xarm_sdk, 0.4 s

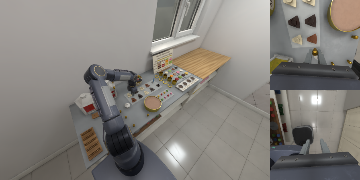R 298 -308 315, 0 0 -100, 0 -100 0, 35. L 402 507 131, 1 1 -100, -25 -97 -1, 18. Base. Head 47 46. Camera 21 61 796, 47 51 -72, 74 -68 0
right.set_servo_cartesian([298.1, -308.1, 314.9, 179.9, -0.2, 0.0])
right.set_gripper_position(273)
left.set_servo_cartesian([401.7, 506.8, 130.5, -179.6, -0.3, -14.6])
left.set_gripper_position(139)
base.move(0.0, 0.0, 0.0)
head.move(47.4, 46.0)

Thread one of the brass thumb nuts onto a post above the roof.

right.set_servo_cartesian([302.1, -308.8, 313.5, 179.9, 0.1, 0.1])
left.set_servo_cartesian([405.1, 505.8, 129.6, -179.6, -0.2, -14.6])
left.set_gripper_position(113)
base.move(-11.2, 2.3, -0.4)
head.move(47.2, 46.0)
